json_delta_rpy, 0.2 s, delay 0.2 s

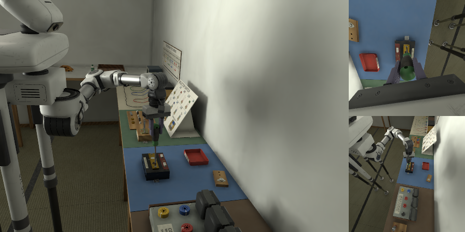R 587 108 229, 1 -1 -100, -94 -35 -1, 31. Base. Camera 491 -907 709, 16 92 -37, 99 -14 7

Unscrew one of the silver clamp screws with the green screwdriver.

{"arm": {"position": {"x": 1.2, "y": 0.2, "z": -0.5}, "rotation": {"roll": 0.3, "pitch": -0.1, "yaw": -24.0}, "grip": 0.20}}
